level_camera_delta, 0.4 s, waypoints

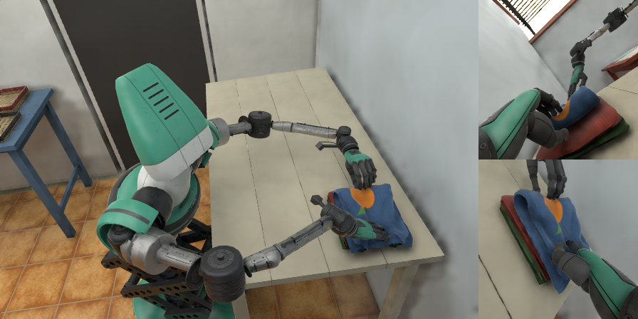R 254 922 634, -3 100 -8, 87 7 49, 45, tips 54 89 72, 27 144 97, 4 154 101, -18 146 97, -40 123 85. L 321 883 846, 8 68 -73, -8 74 67, 33, tips 14 -23 125, 21 -71 126, 4 -71 125, -12 -72 122, -27 -74 109. Base. Camera 1751, -7 65 76, 99 11 0

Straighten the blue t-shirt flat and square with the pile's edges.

R500501500500500500499t501500501i500500500m500499501r500501499l500501500 L501504489500500500501t500500500i500500500m500500500r500500500l500500500 B500500500
